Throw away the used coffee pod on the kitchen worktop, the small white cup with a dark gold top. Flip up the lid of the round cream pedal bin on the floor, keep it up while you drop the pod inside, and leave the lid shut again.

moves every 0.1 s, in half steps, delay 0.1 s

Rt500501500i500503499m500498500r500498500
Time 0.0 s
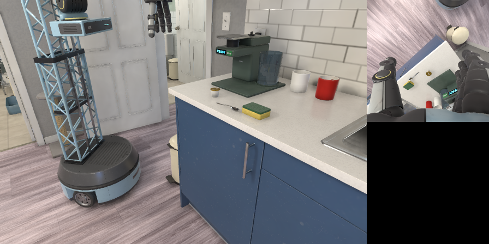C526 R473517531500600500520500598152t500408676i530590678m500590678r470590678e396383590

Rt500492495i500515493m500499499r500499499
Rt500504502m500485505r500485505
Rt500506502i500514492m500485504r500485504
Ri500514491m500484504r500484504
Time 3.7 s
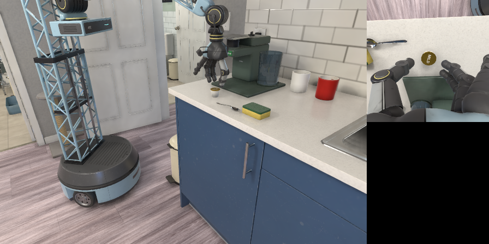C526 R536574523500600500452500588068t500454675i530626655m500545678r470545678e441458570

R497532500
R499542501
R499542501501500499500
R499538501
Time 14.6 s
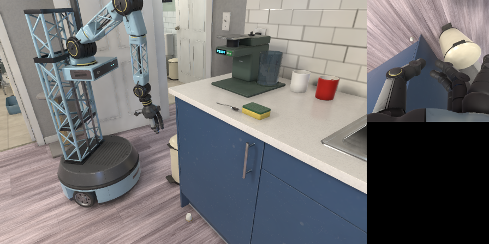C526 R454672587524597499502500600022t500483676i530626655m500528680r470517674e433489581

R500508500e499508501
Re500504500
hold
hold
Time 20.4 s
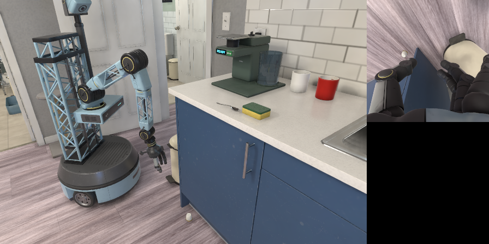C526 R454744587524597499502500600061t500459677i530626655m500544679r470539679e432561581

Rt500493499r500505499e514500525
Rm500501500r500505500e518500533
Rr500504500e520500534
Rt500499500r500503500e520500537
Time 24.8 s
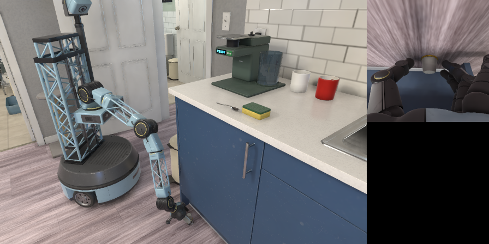C526 R499816537547582531444500583070t500454676i530626655m500546678r470547678e439662573

hold
R504502504500502500500
R507504507
R507502507
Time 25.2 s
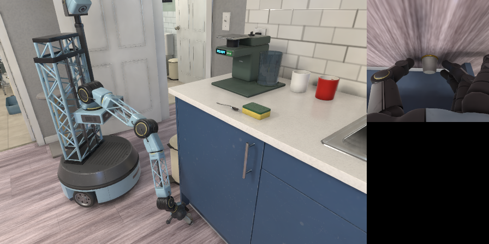C526 R499816538547582531445500583070t500454676i530626655m500546678r470547678e439662574

hold
Rt500501499
hold
Rt500510499m500494500r500494500
Rt500506501m500497501r500497501
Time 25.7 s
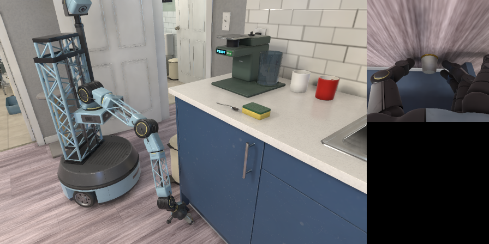C526 R500816538547582531445500584069t500455675i530626655m500546678r470547678e440662574

Rt500505502m500497501r500492499
Rt500505502m500497501r500492499
Rt500506501m500497501r500492499
Rt500507501m500497501r500492499
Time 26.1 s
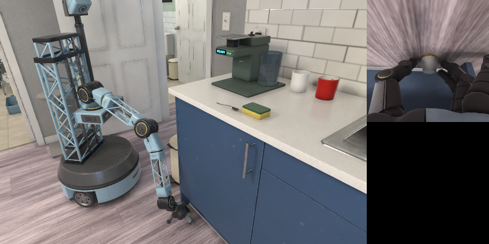C526 R500816538547582531445500584057t500461677i530626655m500542679r470538678e440662574

Rt500507500m500496501r500492498
Rt500508500m500496501r500493499
R500502500t500508499m500495500r500493498
Rt500508499m500495500r500494499
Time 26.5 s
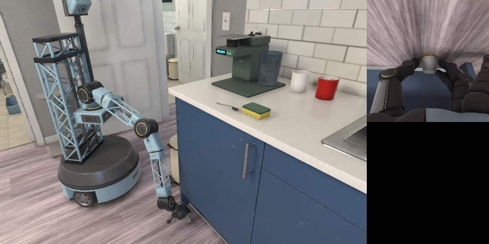C526 R500816538548582531445501584046t500468677i530626655m500538680r470529676e440662574

Rt500509499m500494500r500494499
Rt500508499m500495500r500495499
Rt500507500m500494500r500495499
Rt500507500m500494499r500495499
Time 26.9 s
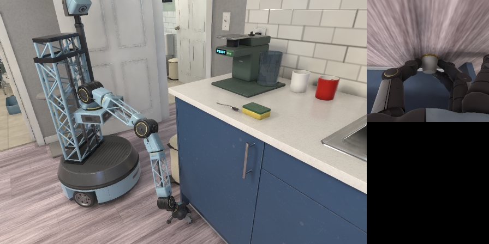C526 R500816538548582531445501584037t500474677i530626655m500534681r470523675e440662574

Rr500495499
Rt500508499r500495499
Rt500510498
Rt500512496
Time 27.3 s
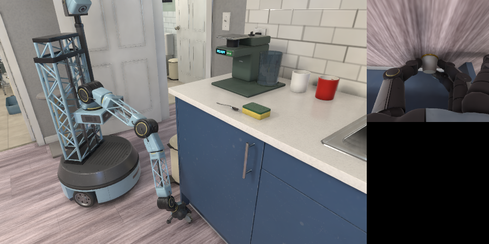C526 R500816538548582530445501584036t500475678i530626655m500534681r470521675e440662574

R499502501t500512496r500496499
R496494501t500512496
R492484497
R489470491
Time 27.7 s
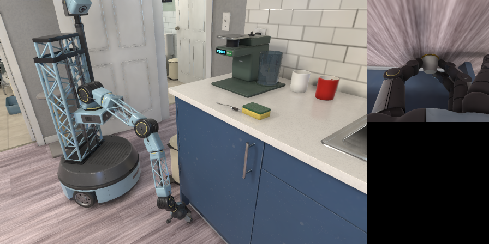C526 R499815538547582531445500584035t500477677i530626655m500535681r470522675e440661574

R482462484
R469456477
R459456473503498500500
R460460474
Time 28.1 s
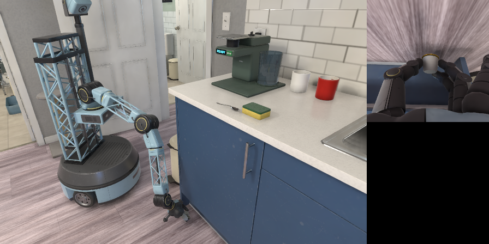C526 R494807535548582531445501584035t500477677i530626655m500535681r470522675e441653572

R468468479
R482480487
hold
hold
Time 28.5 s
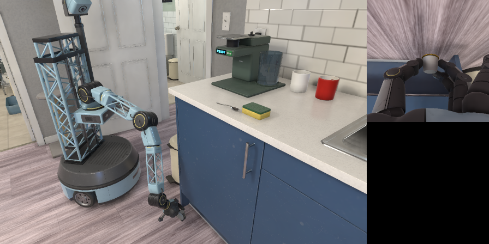C526 R489802531547582532445500583035t500477677i530626655m500535681r470522675e440647568

hold
R480482508500510500500
R459464518500520503500
R443444528500528503500
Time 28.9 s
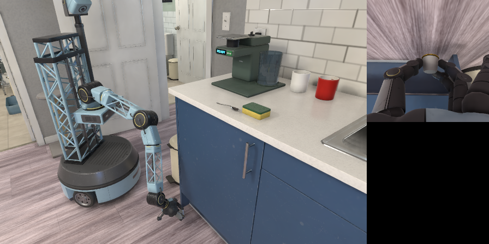C526 R486800532549582530449500586035t500477677i530626655m500535681r470522675e441644568

R436438535501534504500
R433430541501536507500
R435430545503536508500
R438430548504536510500
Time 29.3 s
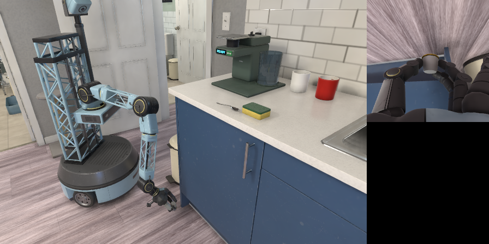C526 R472786539552584517471498596035t500477677i530626655m500535681r470522675e443623569

R439432549507538510500
R446432554507538510500
R450434555508536511500
R456434558510534513500
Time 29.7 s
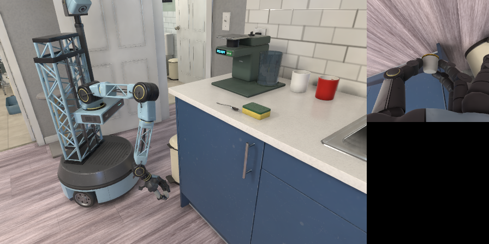C526 R460772549550587506499493600035t500477677i530626655m500535681r470522675e445604574

R459434561510534513500
R463436565513534513500e491416528
R467438566514534514500e484416524
R472440565514534514500
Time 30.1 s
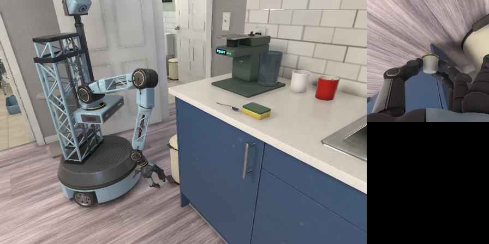C526 R451758562543590501526487596035t500477677i530626655m500535681r470522675e444586581

R476440569514532514500
R476440569517532514500
R477440571517534514500
R477440568517534514500
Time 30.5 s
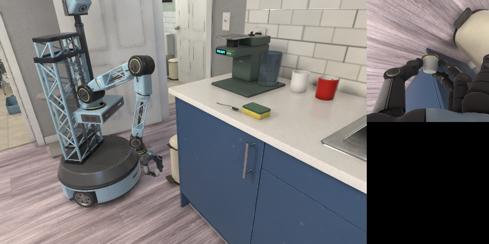C526 R445746576534594501550481584035t500477677i530626655m500535681r470522675e440569587

R477440568517532514500
R477440568517532514500
R476440569514532514500
R476442566514532514500
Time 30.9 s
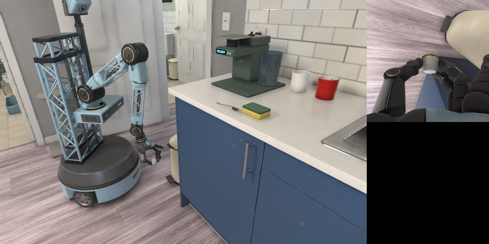C526 R440733591526596505571478567035t500477677i530626655m500535681r470522675e432553592

R479446564516530513500
R483456551513524510500
R489468537510518507500
R494484520507510504500
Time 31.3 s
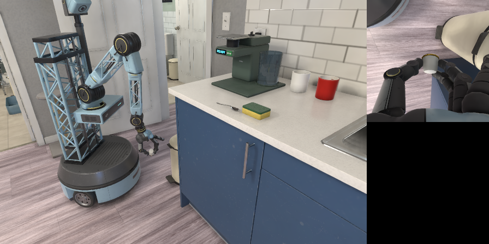C526 R436723604520598508584479549035t500477677i530626655m500535681r470522675e423540595

hold
R500500500
hold
R500504500
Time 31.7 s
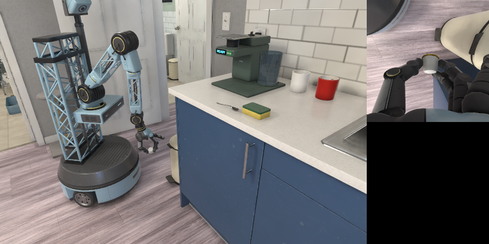C526 R435721605519598510586479546035t500477677i530626655m500535681r470522675e420538594

R499526501
R496554501
R496580501
R494594503
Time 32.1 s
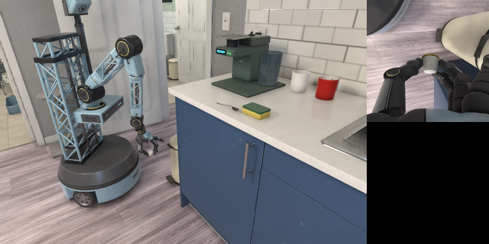C526 R435729605519598510586479546035t500477677i530626655m500535681r470522675e425544593

R497598506499500501500
R504592510
R524564516
R541530524
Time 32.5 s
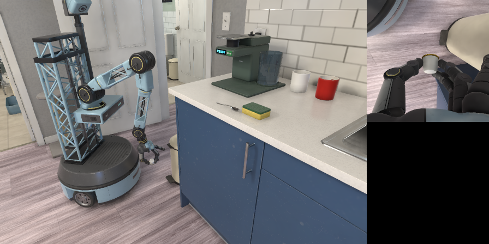C526 R435749607518598510586480546035t500477677i530626655m500535681r470522675e441565593

R547496527
R541478521501500499500
R525458514501500496500
R513446507503500494500
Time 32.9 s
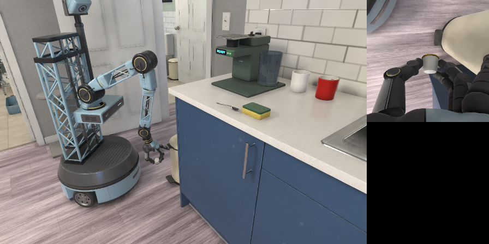C526 R444748612519598510586479546035t500477677i530626656m500535681r470522675e444566598

R511436509504500493500t500509498
R517434509506500492500t500511497
R530432518506500489500t500512496
R542434528509500486500t500513495
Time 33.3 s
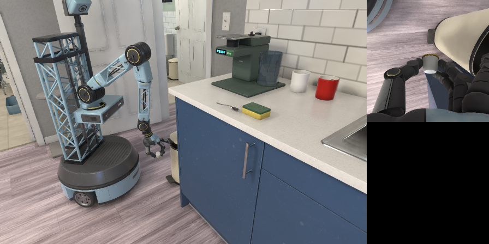C526 R447735614524596513585473546035t500477678i530624657m500535681r470522675e436554597

R551438537510500484500t500513495
R555446538511500483500t500513495
R559458543510500482500
R562470543510500484500
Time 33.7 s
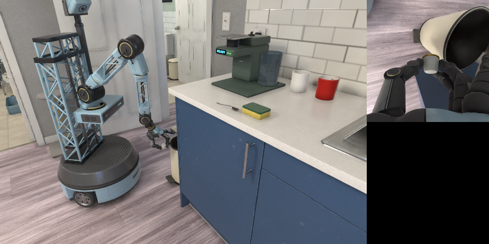C526 R459722621535592518581461544035t500478677i530624657m500536681r470523676e427544596

R559484543510500484500
R558494541510500484500
R556500543509500486500
R556502540507500487500
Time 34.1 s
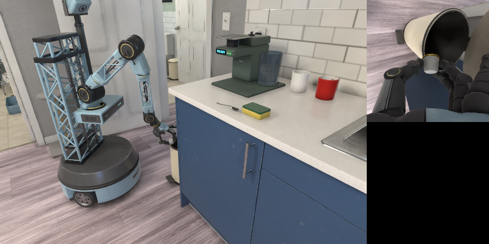C526 R471719630544586524576450541035t500479677i530624657m500537681r470523676e428545596

R556502540507500487500
R555504541507500487500e523526503
R551502537506500489500e520524506
R541502530504500490500e517520506
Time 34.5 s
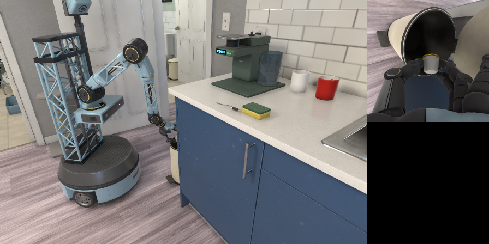C526 R483720639551581528572442538035t500479677i530625656m500537681r470523676e433550597

R525500520
Rt500506499
Rt500509498
Ri500500501
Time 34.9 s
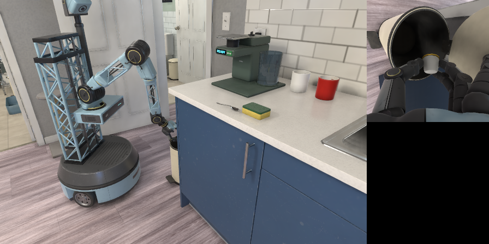C526 R488720642554579529569439538035t500478677i530626656m500536681r470523676e435553599

Rt500496499m500507501r500504500
Rt500493500i500501500m500508501r500507502
Ri500502498m500508501r500507502
Rt500492501m500508501r500507502
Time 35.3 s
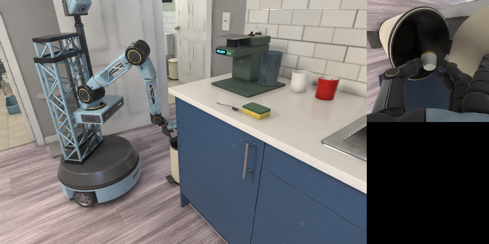C526 R488720642554579529569439538045t500474677i530625657m500542682r470527677e435553599

Rt500491501m500507500r500506501
Rt500491501i500502498r500505500
Rt500492500i500502498m500505499r500504500
Rt500492500m500505499r500504500
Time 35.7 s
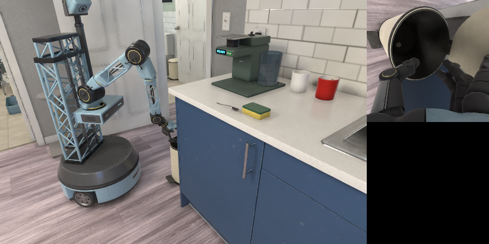C526 R488720642554579529569439538061t500465678i530627655m500549682r470534678e435553599

Rt500492499i500502497m500505499r500505499
Rt500492500r500505500
Rt500491500i500501499r500505500
Rt500491499i500498502r500506500
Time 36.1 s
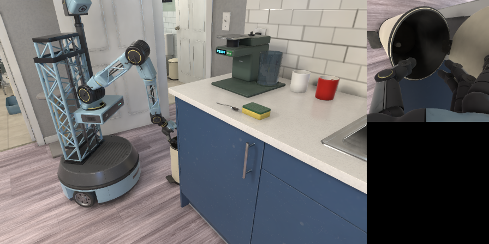C526 R488720642554579529569439538074t500457678i530626655m500554681r470539677e435553599

Rt500492499i500498503r500505500
R499498499t500493499r500505500
R484498487499500504500t500495499i500499501r500505500
R465498473496500507500t500497499i500501499r500505499
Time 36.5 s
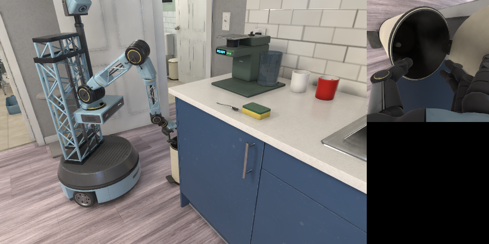C526 R487720642554579529570439538083t500448677i530625657m500555681r470545678e435553598

R452496466496500510500t500500499m500501499r500506500
R451496465494500511500t500502499m500503498r500508500
R449496463494500511500t500503499
R449496463494500511500t500503499r500505500
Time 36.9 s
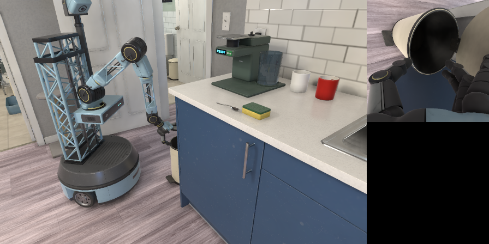C526 R477719635548584526574445540085t500448676i530626656m500556680r470552677e431549597

R448498462494500511500m500500499
R448500462493500513500i500501499
R449506463493500513500
R451512465493500513500t500501500
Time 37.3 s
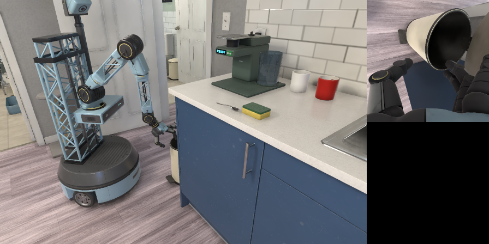C526 R466719627541588522578453542083t500450675i530626656m500557679r470556677e426544595

R451522465493500513500i500502498
R452528466493500513500
R455536469493500516500i500502498
R458542472493500516500
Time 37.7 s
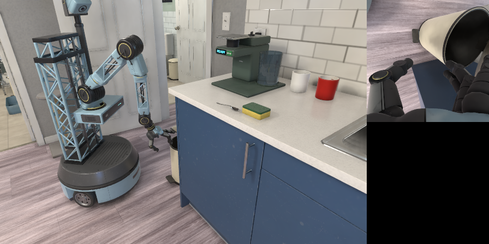C526 R456724619533593518582462544083t500451675i530627655m500557679r470556677e426545594

R462544473493500513500i500501499
R462546473493502513500i500499500
R468548479491502511500i500499501
R475548483493500510500i500499501
